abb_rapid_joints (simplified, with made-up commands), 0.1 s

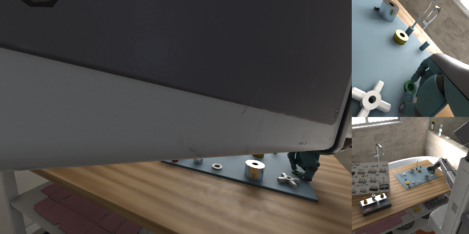R joints 23 78 222 33 -56 -60, 778 -207 5, 0 1 -100, 92 40 0, 7, tips 17 31 104, 17 68 105, 7 36 86, -9 31 78, -18 32 70. Torso joints 705. Base. Camera 201 -141 273, 83 52 -22, 54 -84 3
MoveAbsJ [22.9,78.5,222.1,32.6,-56.0,-59.6], v10, fine, tool0;
g_MoveTo 6.5;
Set_thumb [17.3,30.8,104.2];
Set_index [17.4,68.4,105.4];
Set_middle [6.7,36.2,86.2];
Set_ring [-8.8,31.4,78.1];
Set_little [-18.3,32.3,70.0];
Set_torso [705.1];
Set_base [0.0,0.0,0.0];

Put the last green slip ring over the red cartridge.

MoveAbsJ [23.0,78.4,222.6,32.3,-56.1,-59.6], v20, fine, tool0;
g_MoveTo 2.0;
Set_thumb [18.3,32.0,102.5];
Set_index [18.3,63.5,103.6];
Set_middle [6.7,34.2,82.2];
Set_ring [-8.8,30.4,74.1];
Set_little [-16.3,31.3,65.9];
Set_base [0.2,0.1,0.0];
